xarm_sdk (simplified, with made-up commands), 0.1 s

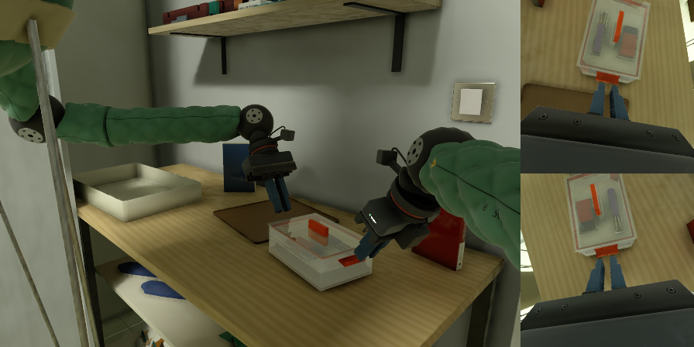R 563 -148 819, 13 56 -82, 97 -23 0, 12. L 622 102 818, -13 -56 -82, -97 23 0, 11. Camera 54 -447 1097, 65 71 -25, 73 -68 -1
right.set_servo_cartesian([562.8, -147.8, 819.2, 179.8, -34.9, 76.7])
right.set_gripper_position(92)
left.set_servo_cartesian([622.0, 101.6, 817.9, -179.9, -35.2, -103.5])
left.set_gripper_position(86)

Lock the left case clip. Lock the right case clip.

right.set_servo_cartesian([562.9, -147.4, 814.9, 179.9, -34.9, 76.7])
left.set_servo_cartesian([622.2, 101.9, 814.2, -179.9, -35.2, -103.6])
